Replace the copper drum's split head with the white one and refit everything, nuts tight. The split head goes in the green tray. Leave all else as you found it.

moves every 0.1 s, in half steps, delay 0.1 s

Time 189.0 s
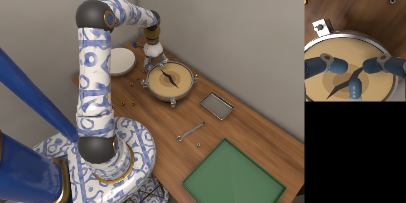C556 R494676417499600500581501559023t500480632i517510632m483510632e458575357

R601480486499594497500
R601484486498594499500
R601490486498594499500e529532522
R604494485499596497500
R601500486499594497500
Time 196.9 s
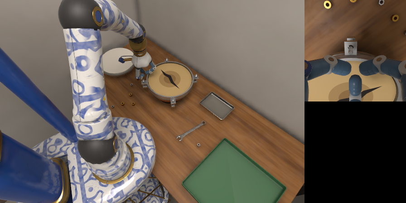C556 R478681406502600506535494594012t500485632i512507632m489507632e453566347

R603478508504420500500t500502499i497498498m503498498
R604482506506420501500t500499502i502501502m497502502
R605486507506418501500
R608488506506418501500
R605492507505420503500e576536501
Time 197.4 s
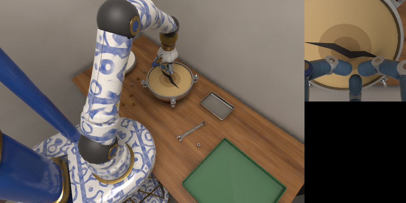C556 R510675408495600509453490588011t500486633i512507632m488507632e479570344

R605496507505420503500e576546506
R605500507507420504500e580558506
R606502505507420504500
R606508505505418503500
R601516507502422504500
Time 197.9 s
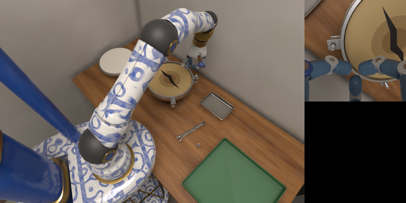C556 R539675410486599504406485529012t500486633i512507632m488507632e501588347

R581540504502436504500
R555568502502452501500
R527586502501474498500
R505594503501492498500
R496582502
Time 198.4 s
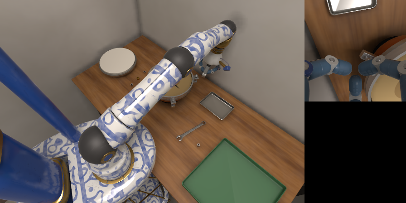C556 R552690410483598498402483492012t500486633i512507632m488507632e511610351

R496560502
R497532501
hold
R500500500
hold
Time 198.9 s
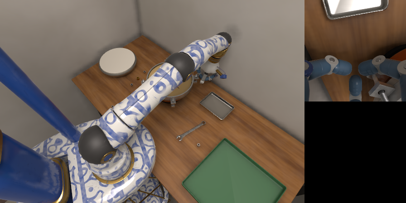C556 R552701410483599498402483492012t500486633i512507632m488507632e512616352

R497500501
R486500501501500505500
R471502501500500512500
R468504499499500513500
R471502501498500511500
R484496500499500506500
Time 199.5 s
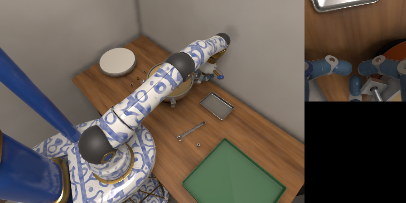C556 R546702410476597498403476493012t500486633i512507632m488507632e512616352

R493492500
R497492501
R499492502
R499490502
R500488500
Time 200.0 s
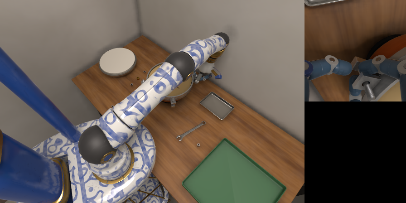C556 R544701411474597498404474493012t500486633i513507633m488507633e512615352

R500486500500500496500
R500486500501500491500m500499500
Rm501499500
R500496500501500498500
hold
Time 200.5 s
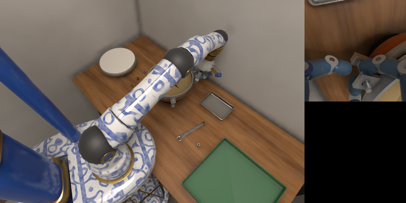C556 R544698411478598498403478493012t500486633i513507633m487507633e511611352

Ri498501499
R501496498m501500499
R501488498502500497500
R500480496504502493500
R499476495505502491500
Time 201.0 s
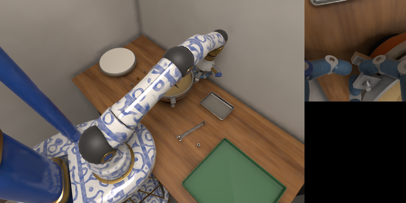C556 R544697411480598500402480492012t500486633i513507633m488507633e510609351

R499478495505500491500m501500499
R499486497503500495500
R499492497i498500499
hold
hold
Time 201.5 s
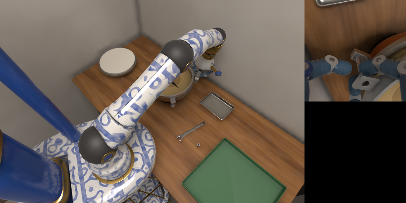C556 R544694410485599503401485493012t500486633i512507633m487507633e509601349

R499494497i499500498m502500498
R499490497499500497500
R499486497499500495500
R498482496501500494500i499500499
R497480498504500493500m503500499
R497480498504500493500
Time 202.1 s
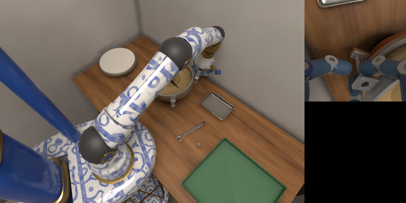C556 R544692409488599503401488493012t500486633i512507632m487507632e507598348

R497482498501500494500i499500500
R498484499501500494500
R498486499501500494500
R498486499500498496500
Ri500500499m503500498
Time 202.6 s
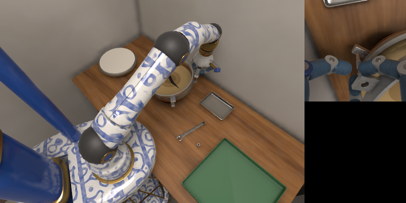C556 R544687409495600505400495493012t500486633i512507633m487507633e504592347

R498496499
hold
hold
R499492502498500499500
R497490505498498496500
R496490507496498495500m503501499
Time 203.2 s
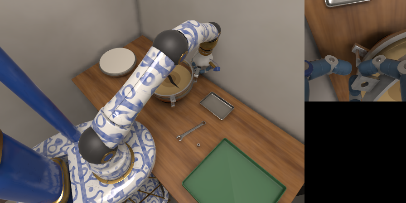C556 R544687410495600504400496492012t500486633i512507632m488507632e504592347

R497490505495500497500
R498490503493500496500i498500500
R499490502493500496500
R496486502499500495500m502499499
R496482500501500494500
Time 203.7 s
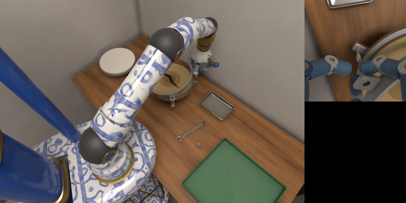C556 R543684411500600499400500492012t500486633i513507633m489508633e501591350

R494478499504498493500
R494480499504498493500i498500499m501499499
R496488500503500495500m501499499
Rm501499498
hold
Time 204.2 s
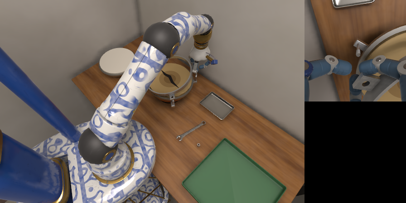C556 R542680411505600502401505491012t500486633i512507633m489507633e498586348

Ri499500498
R499496502
R499500509499496502500
R500506516498494503500
R503518514498496508500m501500499
R507526504497498512500
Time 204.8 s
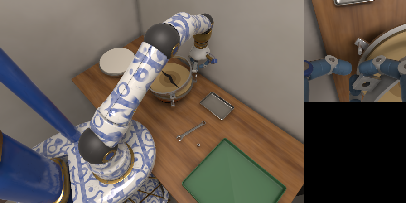C556 R542682413503600501401503488012t500486633i512507632m489507632e500591351

R507526500499500513500i499500500m500500499
R508520498499500509500
R519506500m500499500
R528490503t500497500i503501501m497501501
R522468502501500498500t500495500i505502501m495503502
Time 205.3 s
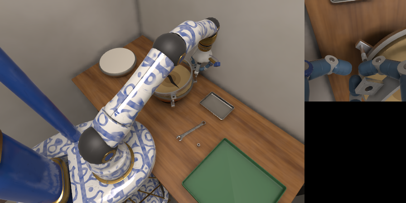C556 R546686414495600499401495488011t500486633i511507632m488507632e505599352

R506450501m496503501
R484448500500498496500e478462498
R466458503499494495500
R450474505498488492500m499500500
R442490507499486490500
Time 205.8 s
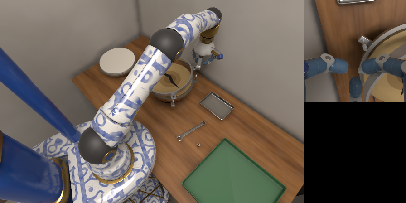C556 R543675414499600500401499485021t500481633i516509633m484510633e499589351

R444496508498486492500
R452498506498488492500
R473500502
hold
hold
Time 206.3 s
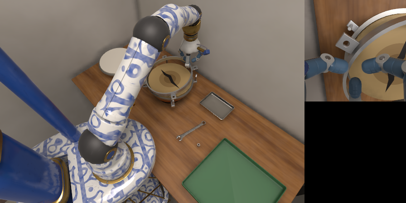C556 R532674416506600499403506475022t500481633i516509633m483509633e492583351

hold
R502518501500498500500
R505536503500496500500
R508540502500496500500
R507530500t500503500i497499500m503499500
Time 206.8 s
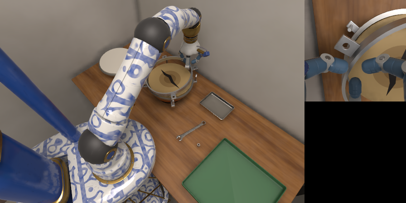C556 R532678416506600499404505474022t500481633i516509633m483509633e493585352

R504516500t500505500i495497500m505497500
Rt500505500
R503500499t500505500i495497500m505497500
Rt500504500i495497500m505497500
R503498499t500505500i495497499m505497499
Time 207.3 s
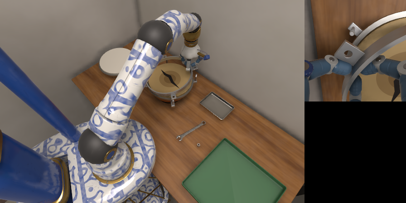C556 R533683416506600499404505473012t500486633i512507634m488508633e494588353

R503498499t500500499i494496499m505496499
Ri494495498m505495498
Rm505495498
Rt500505497i495495495m505496495
Rt500512493i488491488m512492488
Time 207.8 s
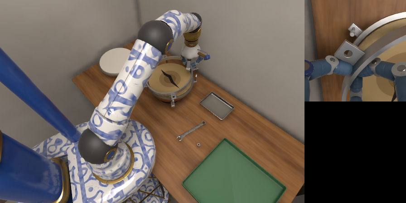C556 R533683416506600499404506473004t500487633i506505634m493505634e494588353

Rt500517488i481488479m519488480
R502498501t500517487i480487478m519487479
Rt500517488m519487480
R500498500499500502500
R503502499499500506500
R505506499497500512500
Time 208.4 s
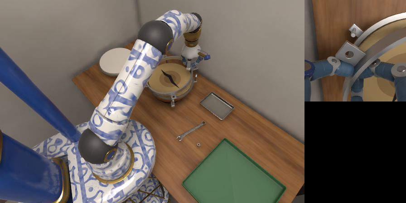C556 R534683417506600499404505473002t500489632i505506633m494506632e495589353

R509512501497500517500
R509516501498500520500
R507518500498500520500
R505516499498500520500
R503514499499500518500
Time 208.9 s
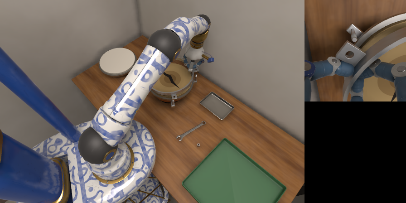C556 R535687417493600496404492473002t500489632i505506633m495506632e501597354

R503512499498502515500
R507506500
R512498500
R507486500500500496500
R500470500502500489500
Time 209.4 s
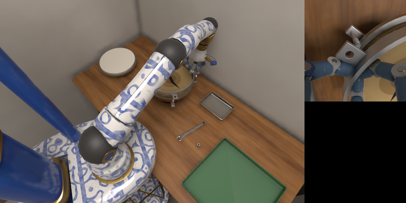C556 R537689417484599495405483474002t500489632i505506633m495506632e504604355

R494452499503498483500
R489440498503498476500
R482428499504500470500
R476420497503500467500
R470412496504500463500
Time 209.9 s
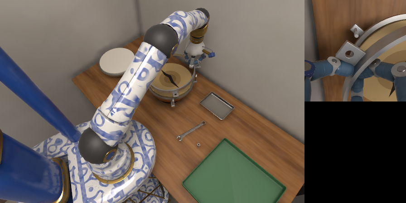C556 R535675417506600499404506473002t500489632i505506633m495506632e492583350

R465410496505500461500
R456414495504500463500
R452420495504500463500
R446424493503500460500
R442426491503500460500
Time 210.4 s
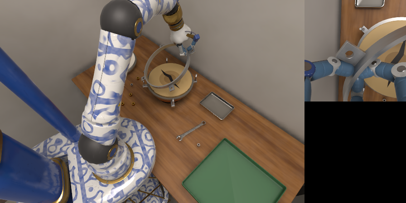C556 R526654415538592504411538474002t500489632i505506633m495506632e474567344

R438432491504500463500
R431436491505502461500
R426442491505502461500
R423448489505500461500
R421454488505500461500
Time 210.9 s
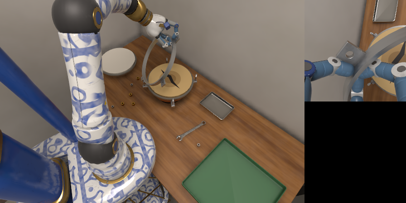C556 R509637413569571508431569478002t500490632i505506633m495506632e455558336

R417458488505502461500
R416464489504502463500
R420466490503502467500
R433466491503502476500
R449462493501502482500
